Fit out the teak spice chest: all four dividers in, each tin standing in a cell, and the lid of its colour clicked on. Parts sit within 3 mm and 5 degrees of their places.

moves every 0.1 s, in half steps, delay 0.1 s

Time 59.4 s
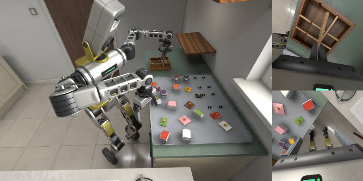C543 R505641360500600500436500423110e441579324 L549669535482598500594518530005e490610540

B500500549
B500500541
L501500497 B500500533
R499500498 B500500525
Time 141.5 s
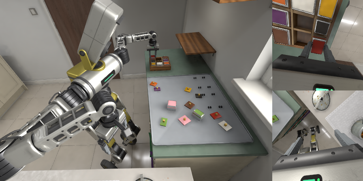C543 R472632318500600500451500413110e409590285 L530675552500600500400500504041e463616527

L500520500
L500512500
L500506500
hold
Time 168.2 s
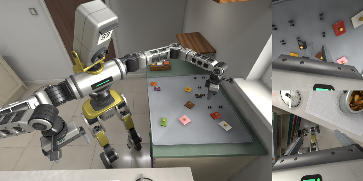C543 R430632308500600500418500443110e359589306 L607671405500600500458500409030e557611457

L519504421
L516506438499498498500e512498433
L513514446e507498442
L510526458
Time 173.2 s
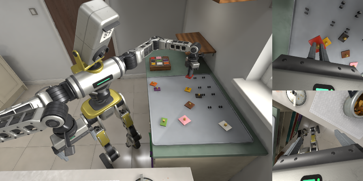C543 R440632311500600500425500434110e369589301 L589665462501600499517499401013e526614499

B487500564
B489500555
B492500542
R499500498 L501500497 B495499525
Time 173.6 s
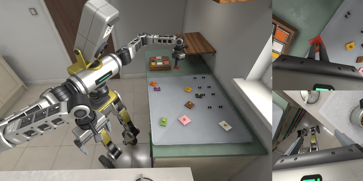C543 R455632318500600500439500421110e387588295 L572665495501600499535499406013e504614519

R499500498 L503500497
R497500499 L503500497
hold
hold
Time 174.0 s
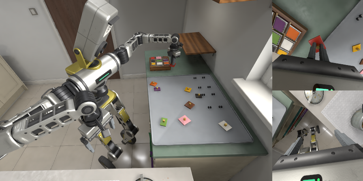C543 R457632320500600500442500418110e391589293 L568665501501600499539499408013e498613523

hold
hold
L481502526500494500500
L459504556500486500500
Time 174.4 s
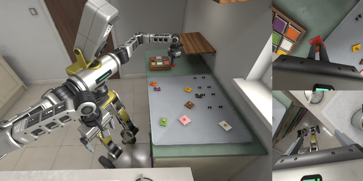C543 R457632320500600500442500419110e391589293 L568665501501600499539499408013e498613523

L438506585500478500500
L425508602500472500500e411508522
L419508611500470500500e409510517
L417508612500470500500e415510510
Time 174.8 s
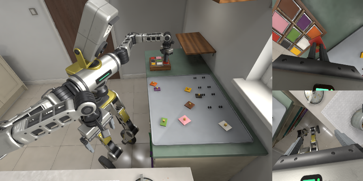C543 R457632320500600500442500419110e391589293 L554667520501600499555499416013e484614527

L421508608501472502500e427508504
L428510598501474502500
L444506576500480500500
L457504556500486500500
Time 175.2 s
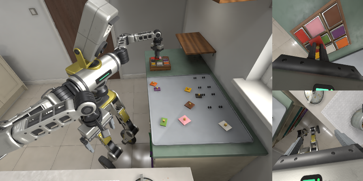C543 R457632320500600500442500418110e391589293 L539668540501600499569499428013e468616528

L467508548503488501500
L470512544503488501500
L479508527
L492502510500498500500
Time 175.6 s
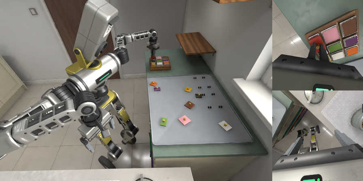C543 R457632320500600500442500419110e391589293 L531670551501600500576499435013e462616528

hold
hold
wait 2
L501500497
hold
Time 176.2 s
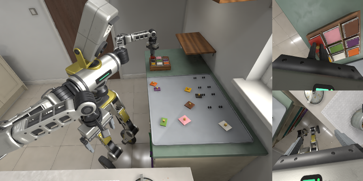C543 R457632320500600500442500418110e391589293 L530670552501600500577499436013e462616528

hold
hold
L499508498
L499516498500502500500
L500518500
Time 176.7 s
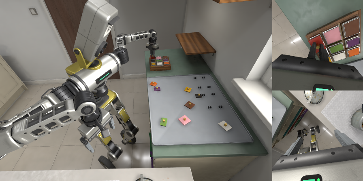C543 R457632320500600500442500418110e391589293 L530671552501600500577499436013e461616528

L500516500
L500516500
L500518500
L500522500
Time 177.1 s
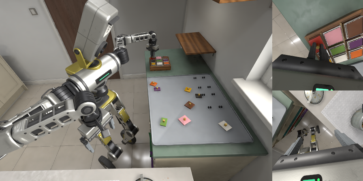C543 R457632319500600500442500418110e391589293 L530674552501600500576499435013e461617528

L500526500498500501500
hold
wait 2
L499512498
L499502498498500501515
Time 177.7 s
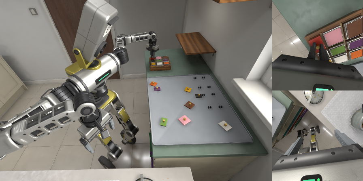C543 R457633319500600500442500418110e391589293 L530675552502600501576499435013e462618528

L499500498498500501509
hold
L500500500
L500496500
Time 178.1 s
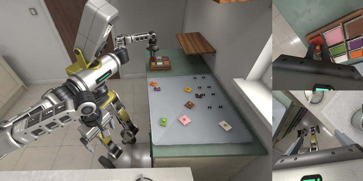C543 R457632320500600500442500419110e391589293 L530675552501600500576499435022e461617528

L502472499e500498500
L504448494
L511456480500502500500
L521478460500504500503
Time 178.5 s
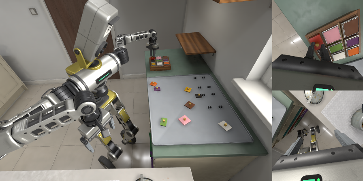C543 R457632320500600500442500418110e391589293 L530669551501600500576499435022e461616528

L538496433498506501500
L552502411498510501500
L562506393500512500500
L567506382500512500500e559502500
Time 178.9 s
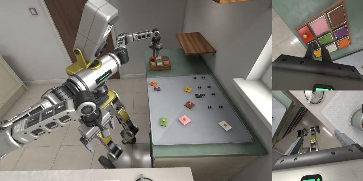C543 R457632320500600500442500418110e391589293 L538666538501600499573499431025e466615528

L569506377500512500500e573506496
L569506377500512500503e585502490
L569506377500512500500e594492484
L569506377500512500500e600490474
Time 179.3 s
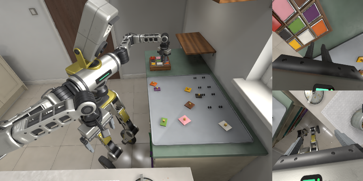C543 R457632320500600500442500418110e391589293 L552668513501600500566500425028e481615527

L568506377500512500500e603492465
L570504378497512499500e603488456
L570506378497510499500e602488445
L568506377500512500503
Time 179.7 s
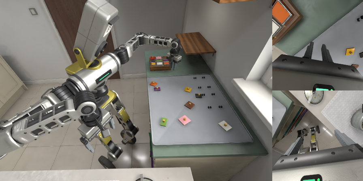C543 R457632320500600500442500418110e391588293 L567669486500600500560500420028e504613520

L568506377500512500500
L569506377500512500500
L569506377499512498500
L567506382499512498500
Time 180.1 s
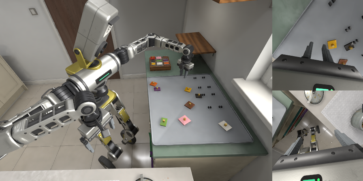C543 R457632320500600500442500419110e391589293 L582670460499600500553500415031e525611504

L557504398499510498500
L547504415500508500500e543496410
L541506431500508500500e529496419
L535512442499506498500
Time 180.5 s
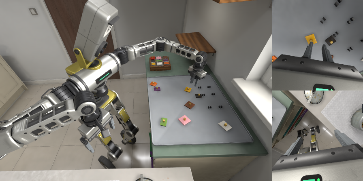C543 R457632320500600500442500418110e391588293 L595671438499600500546500411031e539610482

L528526455499504498500
L519538465499504498500
L511528482
L506510493
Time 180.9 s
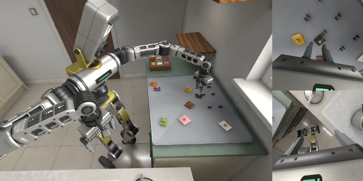C543 R457632320500600500442500418110e391589293 L601675428500600500543500410031e543612469

hold
hold
L501520502502508499500
L501540502502514499500
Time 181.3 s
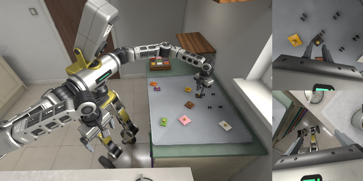C543 R457632320500600500442500418110e391589293 L602678426500600500542499409031e543613468

L502544499501512502500
L502536499
L499520498
hold
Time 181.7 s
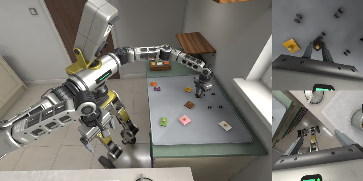C543 R457632320500600500442500418110e391589293 L602687426499600500536501407031e543617465

hold
L501500502499500498469
hold
L500500500
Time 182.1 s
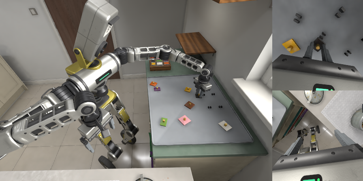C543 R457632320500600500442500418110e391589293 L602687426500600500535500407014e543617466

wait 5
L499500498
hold
hold
hold
L500470500
L499434503
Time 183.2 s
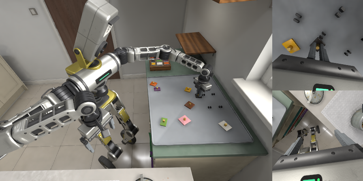C543 R457632320500600500442500418110e391589293 L602687426500600500535500407013e543617466

Re500500500 L491404515e496454530
L481398531501498502500
L471428544
L467466552
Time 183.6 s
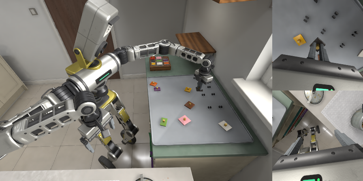C543 R457632320500600500442500419110e391589293 L600672428501600500536500407013e542609472

L460492562500498500500
L452498574500498500500
L442500594
L431500610501496502500
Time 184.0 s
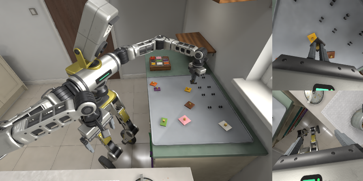C543 R457632320500600500442500418110e391589293 L591665442501600500537500407013e536608489

L424500618
L423500620501496502500
L425502620
Re500500500 L425502620501498502500e394522572
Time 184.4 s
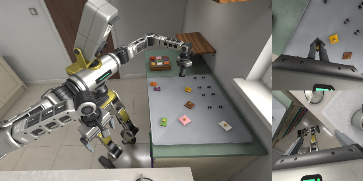C543 R457632320500600500442500418110e391589293 L576665467501600500539500408013e518611511

L423500620500496500500
L424500618
L425500620501498502500
L426500619501496502500e395516525
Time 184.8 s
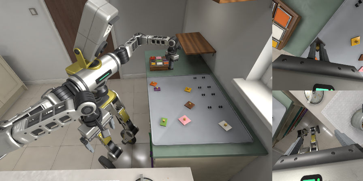C543 R457632320500600500442500418110e391589293 L559665492501600500541499409013e494615524

L425500620e396516516
L426500617e405514508
L435500604501498502500
L445502586500496500500
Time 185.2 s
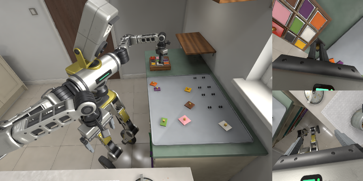C543 R457632320500600500442500419110e391589293 L545665514501600500543500410013e472619528

L457502570
L465506558
L470520546503498501500
L475534538e483512497
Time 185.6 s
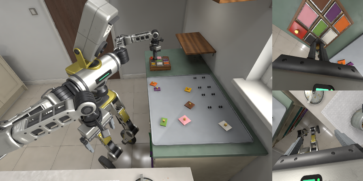C543 R457632320500600500442500418110e391589293 L533665533501600500544499410013e461618527

L488524521
hold
L500500500500500500500
hold
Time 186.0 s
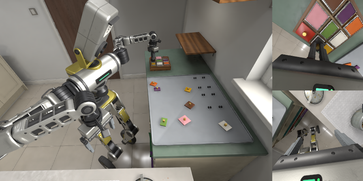C543 R457632320500600500442500418110e391589293 L529670538500600501545500411013e458620527

L500502500
L502508499
L502516499498500501500
L503518501
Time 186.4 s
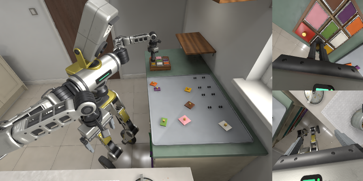C543 R457632320500600500442500418110e391589293 L529671538500600500545500411013e458620527

L502516499
L502518499
L500520500
L500522500
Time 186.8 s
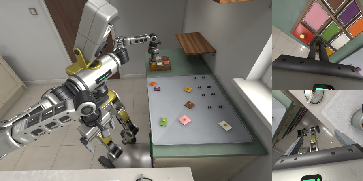C543 R457632319500600500442500418110e391589293 L530674538500600500545500411013e459621527

L498526501
hold
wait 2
L498514501
L497504499498500501515
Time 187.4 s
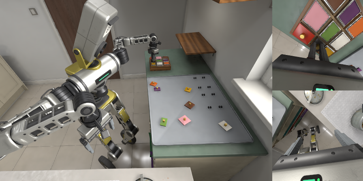C543 R457633319500600500442500418110e391589293 L530675538501600500545500411013e459621527

L497502499498500501509
L498502501
hold
L502496499
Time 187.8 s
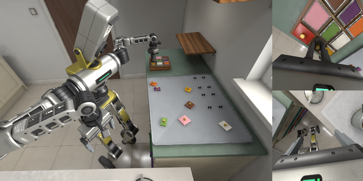C543 R457632320500600500442500419110e391589293 L530675538500600500545499411022e458621527

L502472499
L502450495e505490502
L511458480500502500500
L523478463500506500503
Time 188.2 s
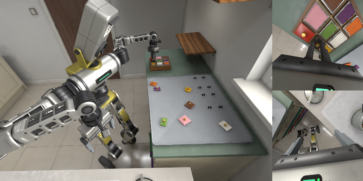C543 R457632320500600500442500418110e391589293 L530669538500600499545499411022e459619527

L539494441500510500500
L551504418500512500500
L561508398500514500500e569500502
L570508387500516500503e582504498
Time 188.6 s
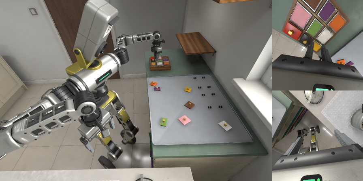C543 R457632320500600500442500418110e391589293 L538667526500600500539499408025e466618528

L572508382500516500500e595496492
L572508382500516500500e601488485
L570508383500518500500e606486476
L572506382499518498500
